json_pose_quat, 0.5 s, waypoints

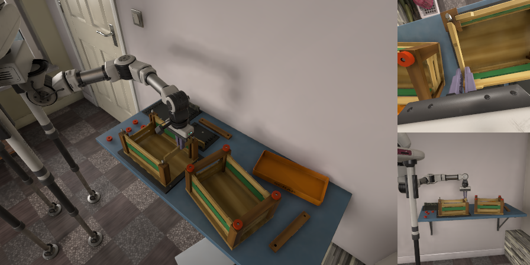R 731 -349 159, 0 0 -100, -49 87 0, 7. Base. Camera 581 -984 873, 24 67 -70, 94 -33 1
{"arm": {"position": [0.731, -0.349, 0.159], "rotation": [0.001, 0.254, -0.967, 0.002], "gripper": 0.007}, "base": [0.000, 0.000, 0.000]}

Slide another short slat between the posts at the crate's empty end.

{"arm": {"position": [0.731, -0.349, 0.100], "gripper": 0.000}}
